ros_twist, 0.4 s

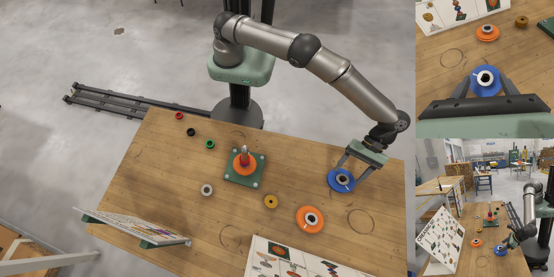R 483 581 833, 67 -25 -70, -34 -94 0, 68. Base. Camera 801 280 1632, -36 -28 -89, -33 93 -16

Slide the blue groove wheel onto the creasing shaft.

twist: {linear: {x: 0.025, y: -0.008, z: -0.050}, angular: {x: 0.00, y: -0.01, z: -0.01}}
gripper: {position: 0.028}
cmd_vel: {linear: {x: 0.000, y: 0.000}, angular: {z: 0.000}}
